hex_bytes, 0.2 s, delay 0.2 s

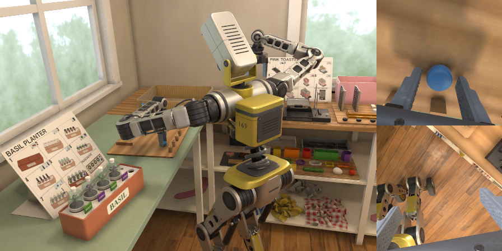R 336 466 1723, 0 100 0, 81 0 58, 110. L -168 726 1532, 0 100 0, 22 0 98, 49. Base. Camera 1583, -2 39 92, 100 6 0

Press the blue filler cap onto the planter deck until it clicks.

8008008008008008000008017FB8048047FE7FFFCD800800800
